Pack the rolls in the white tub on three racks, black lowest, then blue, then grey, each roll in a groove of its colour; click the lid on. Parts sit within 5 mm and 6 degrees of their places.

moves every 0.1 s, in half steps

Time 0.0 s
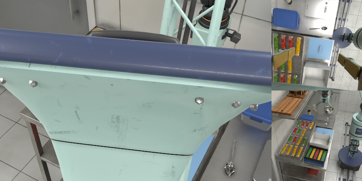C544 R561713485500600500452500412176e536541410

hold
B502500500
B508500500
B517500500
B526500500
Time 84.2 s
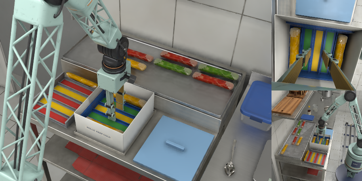C544 R483784517499600501452500412051e450604457

R500504500500500500511
hold
R500500500
hold
hold
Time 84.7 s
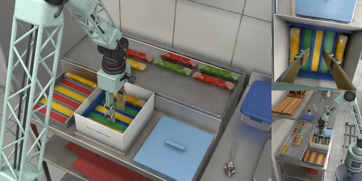C544 R483785517499600501452500412062e450604457

hold
R500480500
R500456500
R499434497
R503426503
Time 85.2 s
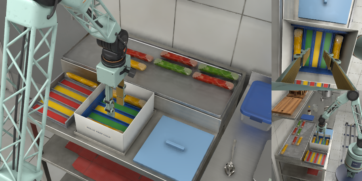C544 R483774517499600501452501412062e447601451

R518424517
R535432535498500499492
R557460557
R570486573
R580502582
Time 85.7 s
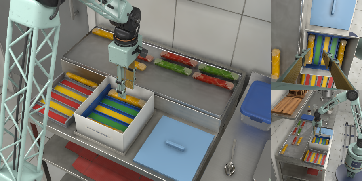C544 R496762531499600499452499412054e449601451

R580502580
R580502580503502497500
R579504580
R579504580
R579506580
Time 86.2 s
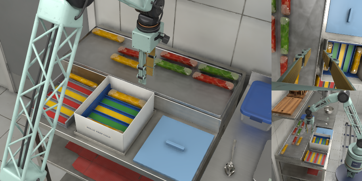C544 R517762552498600499451498413054e463612468

R580508582
R580510582503502497500
R580510580
R577510577
R569510570
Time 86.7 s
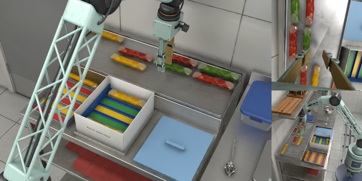C544 R535764571498600499451498413054e477627484

R558510560
R543508542
R528506529
R514502513
hold
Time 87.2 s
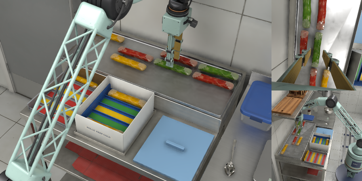C544 R545765581499600499451499413054e483636492

R500500500
hold
R500504500
R500518500
R502532501
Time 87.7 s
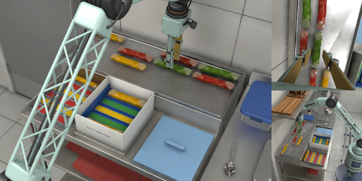C544 R545767581500600500451500413054e483636491

R502536501
R501526498500500500494
R501512498
R500506500501500498479
hold
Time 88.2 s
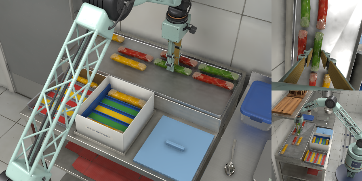C544 R546772581500600500451500413039e484638493

R500502500
hold
hold
R500494500
R500484500
R500470500
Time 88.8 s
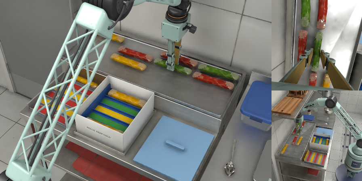C544 R546771581500600500451500413034e484637493

R500464500
R500464500
R500472500
R500486500
hold
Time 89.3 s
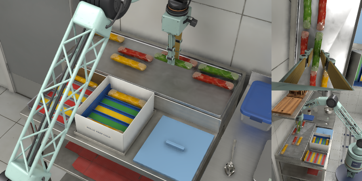C544 R546763581501600500451501413034e482635491

hold
R489494490
R474488476
R458486462
R448490453
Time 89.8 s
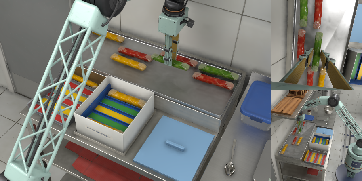C544 R541762576501600501451501413034e479630487

R435494442
R428492433
R425490430
R426490431497498503500
R426494431
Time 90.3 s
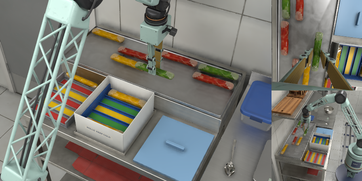C544 R522760559501600502451502413034e466615472

R424496432
R424496432
R426496433
R428498431
R428498433
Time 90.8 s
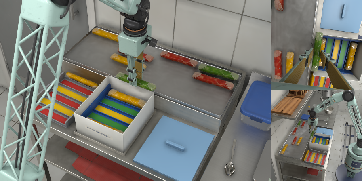C544 R504760542501600502451502413034e453605458

R437498443
R448498453
R463498466
R475498479
R491500490
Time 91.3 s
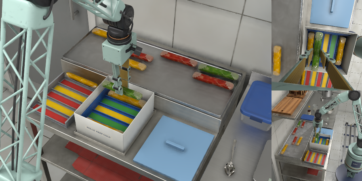C544 R489760529501600501451502413034e445600448

hold
R500500500
hold
R500502500
R500516500
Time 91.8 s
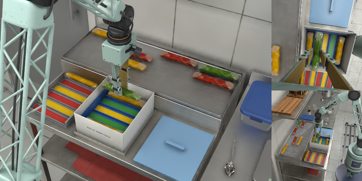C544 R489760528500600500451500413034e445600449

R500534500
R499554502
R500564500
R500560500
R500548500
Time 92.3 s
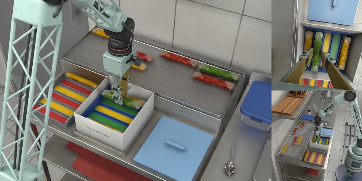C544 R489774528500600500451499413034e450604457

R498536499
R500528500500500500506
R501514498
hold
hold
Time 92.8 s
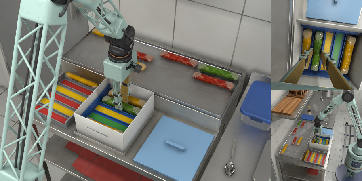C544 R489781528500600500451499413040e452606461

hold
hold
hold
R500486500
R500470500
R500454500
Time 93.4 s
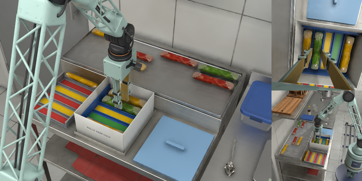C544 R489777528500600500451500413040e451605459

R503446503500500500514
R522436510
R548436521
R578460533500498500500
R598488540
